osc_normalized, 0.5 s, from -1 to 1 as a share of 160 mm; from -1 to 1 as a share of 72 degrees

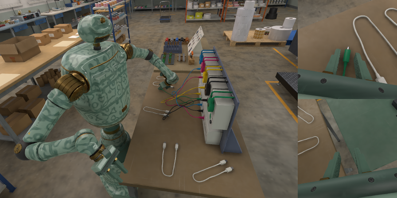R 369 -397 1022, 67 0 -75, 1 -100 1, 32. L 207 506 880, -60 32 -74, 48 87 -1, 32. Base. Camera 653 -685 1674, -35 73 -58, 92 40 -5

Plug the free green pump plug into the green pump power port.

[0.000, 0.000, 0.000, 0.000, 0.000, 0.000, 0.42, 0.000, -0.001, -0.016, 0.000, 0.000, 0.000, 1.00, 0.000, 0.000, 0.000]
